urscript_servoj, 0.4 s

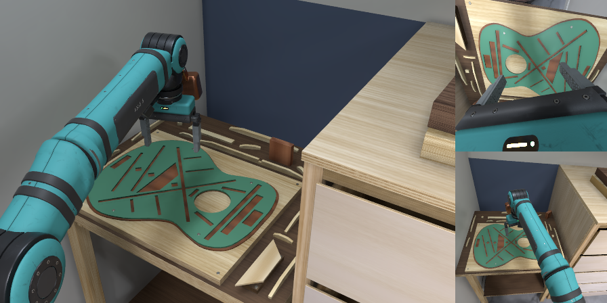R joints 3 -2 88 0 95 -3, 626 -34 195, 0 0 -100, 0 100 0, 110. Camera -284 -397 822, 80 20 -56, 23 -97 -2
servoj([0.0593, -0.0412, 1.5302, -0.0004, 1.6511, -0.0588])
rq_move(0)

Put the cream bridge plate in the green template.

servoj([0.0927, -0.0566, 1.5464, -0.0001, 1.6516, -0.0750])
rq_move(93)
